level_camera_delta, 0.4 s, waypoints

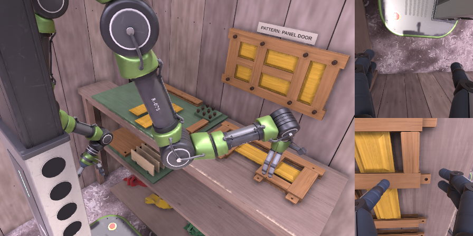R 392 645 693, -2 100 -2, -63 -3 -78, 85, tips 0 -52 146, 12 50 147, -12 50 147. L -400 955 889, -12 98 -13, -68 -17 -72, 126, tips 0 75 145, 12 -74 147, -12 -74 147. Base. Camera 1574, 3 54 84, 100 -5 0

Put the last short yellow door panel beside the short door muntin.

R350499604500450499507t500497500i500504500m500503500 L500500500500500500500 B500500500
